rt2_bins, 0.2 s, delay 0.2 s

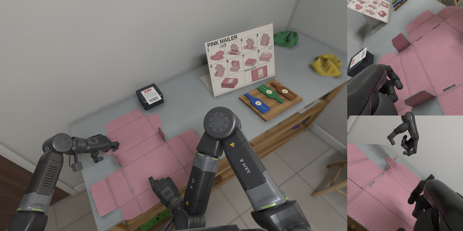R 419 -24 795, 41 3 -91, 90 12 41, 29, tips 16 17 107, 16 78 107, 6 44 74, -10 40 66, -21 39 59. L 650 95 842, 1 -2 -100, -12 99 -2, 27, tips 16 -18 108, 16 -76 108, 6 -44 74, -10 -40 66, -21 -39 60. Base. Camera 164 -11 1561, 56 -26 -78, -50 -86 -8

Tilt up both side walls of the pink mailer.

0 142 125 136 119 145 147 177 128 128 128 128 128 128 128 128 128 128 128 128 128 128 128 119 137 130 126 128 128 178 128 128 128 128 128 128 128 128 128 128 128 128 128 128 128 128 128 128
